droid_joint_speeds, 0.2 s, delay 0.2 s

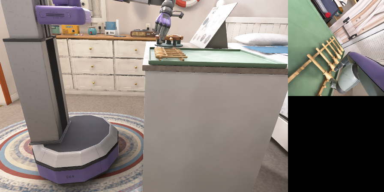R joints 16 81 99 -38 -91 81, 546 -257 926, -27 5 -96, -16 -99 0, 9, tips 15 28 122, 15 68 122, 6 36 87, -9 31 78, -19 32 71. Torso joints 712. Base. Camera 332 -1190 1020, 13 91 -39, 99 -13 2

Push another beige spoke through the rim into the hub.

[0.00, 0.00, 0.002, 0.01, -0.03, 0.04, 0.90, 0.000, 0.000, 0.000, 0.000, 0.000, 0.000, 0.000, 0.000, 0.000, 0.000, 0.000, 0.000, 0.000, 0.000, 0.000, 0.000, 0.000, 0.000, 0.00]
